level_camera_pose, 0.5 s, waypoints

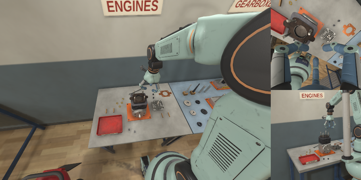R 95 453 394, -1 100 2, 99 1 17, 41, tips 0 -29 133, 25 14 133, -25 14 133. Base. Head -8 50. Camera 744, 0 77 64, 100 0 0
R524613348499600502599501517041t500500500i500500500m500500500 B500500500 E500500

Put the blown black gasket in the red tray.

R517618346499600501599501516041i501500500m499501500
